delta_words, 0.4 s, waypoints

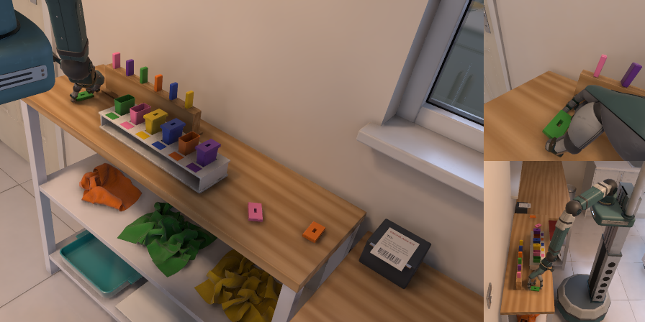R -390 722 1268, -41 87 27, 54 0 84, 38, tips 15 9 125, 15 82 126, 7 44 72. Camera 737, 9 58 81, 99 -15 0

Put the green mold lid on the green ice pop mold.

R left 1 away 1 tipnear 5 ccw 10 tipright 10 close 15t500503500i500497500m500500497
